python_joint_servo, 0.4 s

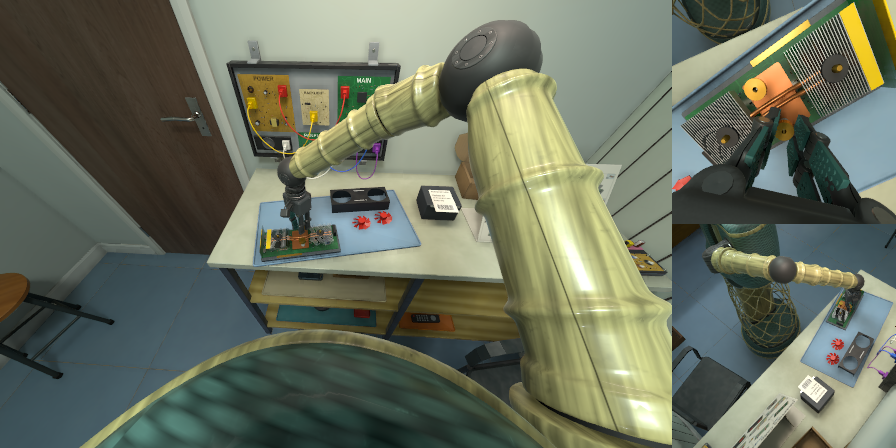R joints 117 -13 51 90 -54 -50 105, 623 294 70, 0 0 -100, 42 91 0, 21. Torso joints 716. Camera 127 21 681, 65 18 -74, 27 -96 0
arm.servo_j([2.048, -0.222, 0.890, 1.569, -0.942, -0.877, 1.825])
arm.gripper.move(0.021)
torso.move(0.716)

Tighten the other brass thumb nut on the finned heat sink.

arm.servo_j([2.131, -0.296, 0.797, 1.567, -0.768, -0.798, 2.413])
arm.gripper.move(0.019)
